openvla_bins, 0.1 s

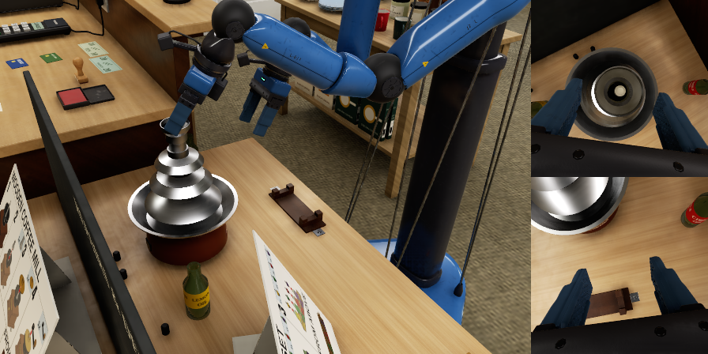R -30 -128 1144, -42 85 33, -45 -51 73, 67. L -168 -120 947, -51 67 55, 14 -56 81, 82. Base. Camera 769, 1 -82 -57

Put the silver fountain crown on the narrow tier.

128 128 128 128 128 128 183 141 121 121 128 126 131 223 128 128 128
